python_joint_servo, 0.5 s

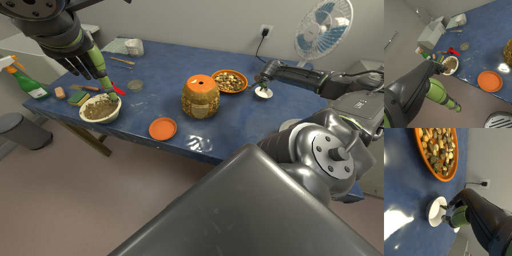R joints 107 99 -125 89 39 -53 21, 319 -737 867, -32 -54 -78, 92 -38 -12, 6, tips 15 32 125, 15 62 126, 6 44 75, -10 40 66, -22 39 59. L joints 119 12 -84 102 83 -96 89, 422 -43 1148, 0 0 -100, -100 0 0, 96, tips 15 12 123, 21 -106 124, 4 -106 125, -13 -107 122, -28 -104 102. Torso joints 397. Camera 79 -47 1354, 45 -34 -82, -60 -80 0
right.servo_j([1.868, 1.734, -2.177, 1.545, 0.684, -0.931, 0.366])
right.gripper.move(0.006)
right.move_thumb(0.015, 0.032, 0.125)
right.move_index(0.015, 0.062, 0.126)
right.move_middle(0.006, 0.044, 0.075)
right.move_ring(-0.010, 0.040, 0.066)
right.move_little(-0.022, 0.039, 0.059)
left.servo_j([2.073, 0.212, -1.464, 1.784, 1.449, -1.674, 1.560])
left.gripper.move(0.096)
left.move_thumb(0.015, 0.012, 0.123)
left.move_index(0.021, -0.106, 0.124)
left.move_middle(0.004, -0.106, 0.125)
left.move_ring(-0.013, -0.107, 0.122)
left.move_little(-0.028, -0.104, 0.102)
torso.move(0.397)

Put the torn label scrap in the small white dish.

right.servo_j([1.757, 1.541, -2.248, 1.436, 0.630, -1.071, 0.337])
right.move_index(0.014, 0.061, 0.126)
right.move_little(-0.021, 0.039, 0.059)
